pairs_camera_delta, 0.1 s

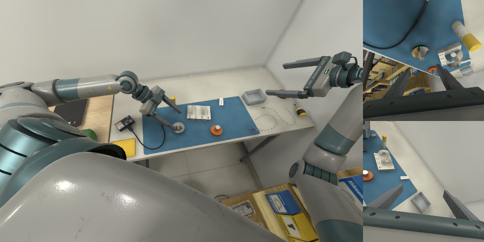R 407 -176 561, -41 -23 88, 57 -82 5, 128. L -26 -9 633, 68 53 51, 33 -84 44, 81. Camera 622, 0 -54 -84

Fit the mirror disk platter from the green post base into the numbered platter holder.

R: position x=+0 y=+0 z=+0 rotation rx=+0.1 ry=+0.0 rz=+0.0 | L: position x=+4 y=+12 z=+2 rotation rx=-5.1 ry=-2.2 rz=-1.6 grip=-3
